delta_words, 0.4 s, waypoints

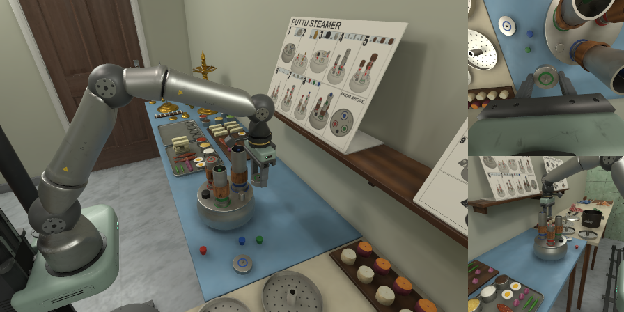R 60 465 625, 0 100 0, -36 0 93, 50. Base. Camera 1510, -2 52 85, 100 4 0

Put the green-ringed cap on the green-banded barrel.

R left 76 up 66 away 5 tipaway 0 close 10 B500500500
